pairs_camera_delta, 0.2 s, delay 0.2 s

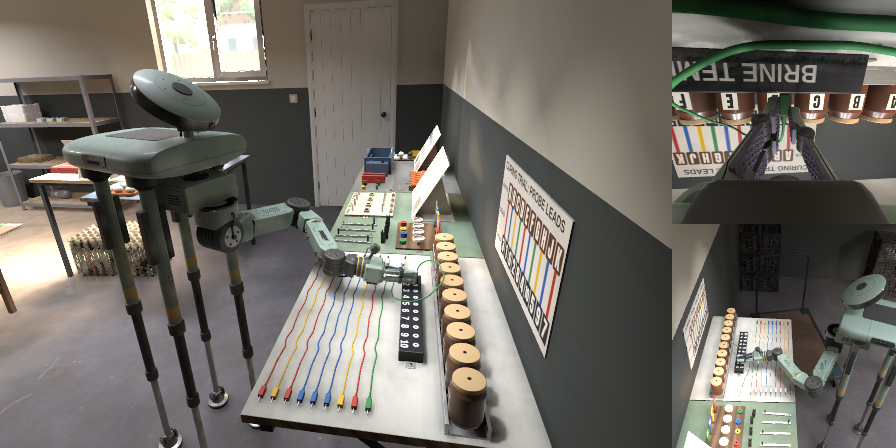R 235 160 1220, 99 16 -6, 11 -36 93, 11. Base. Camera 1501, -3 -93 -38

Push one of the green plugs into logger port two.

position x=+1 y=+10 z=+4 rotation rx=-0.1 ry=-0.4 rz=+0.8 grip=-11 | base forward=+0 left=+0 turn_left=+0.0
